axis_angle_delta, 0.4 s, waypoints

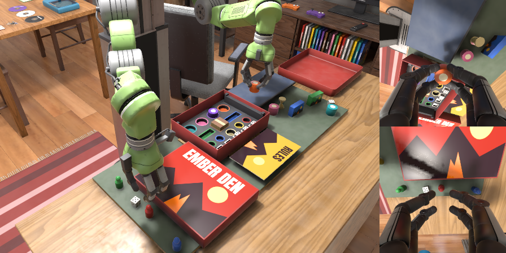R 523 -438 928, 0 0 -100, 100 -1 0, 26, tips 18 -21 146, 18 21 147, -18 21 147, -18 -21 147. L 421 136 933, 3 -10 -99, 92 39 -1, 12, tips 19 15 146, 18 -13 146, -18 -15 145, -18 16 146. Base. Camera 969 -731 1546, -55 54 -63, 70 71 0

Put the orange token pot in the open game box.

right position: 0.1 0.0 0.0; gripper: 2.6; thumb: 0.0 0.0 0.0; index: 0.0 0.0 0.0; middle: 0.0 0.0 0.0; ring: 0.0 0.0 0.0
left position: -5.5 -7.6 -3.0; rotation: 0.03 0.24 -0.97 22.5; gripper: 0.0; thumb: 0.0 -0.4 -0.1; index: 0.0 0.7 -0.2; middle: 0.0 0.6 -0.2; ring: 0.0 -0.8 -0.2
base: 0.0 0.0 0.0
